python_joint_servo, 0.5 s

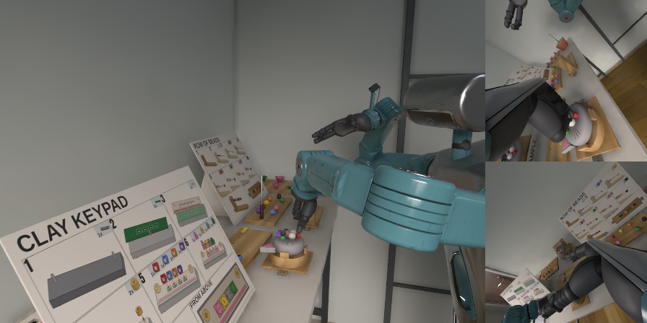R joints 96 52 -16 144 78 -86 149, 475 -127 314, 30 95 -11, 87 -32 -38, 96, tips 15 -12 123, 21 106 124, 4 106 125. L joints 134 47 -101 117 104 -43 -15, 546 74 90, 21 -8 -97, -17 98 -12, 0, tips 21 -44 80, 18 -46 124, 6 -44 74. Torso joints 64. Camera 451 916 408, 27 -95 -18, -96 -27 0
right.servo_j([1.667, 0.913, -0.285, 2.514, 1.369, -1.497, 2.606])
right.gripper.move(0.096)
right.move_thumb(0.015, -0.012, 0.123)
right.move_index(0.021, 0.106, 0.124)
right.move_middle(0.004, 0.106, 0.125)
left.servo_j([2.335, 0.827, -1.757, 2.037, 1.820, -0.750, -0.262])
left.gripper.move(0.000)
left.move_thumb(0.021, -0.044, 0.080)
left.move_index(0.018, -0.046, 0.124)
left.move_middle(0.006, -0.044, 0.074)
torso.move(0.064)

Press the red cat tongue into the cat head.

right.servo_j([1.674, 0.913, -0.284, 2.513, 1.372, -1.500, 2.607])
left.servo_j([2.342, 0.801, -1.727, 1.993, 1.862, -0.803, -0.280])
left.move_thumb(0.021, -0.044, 0.081)
left.move_index(0.016, -0.050, 0.125)
torso.move(0.062)
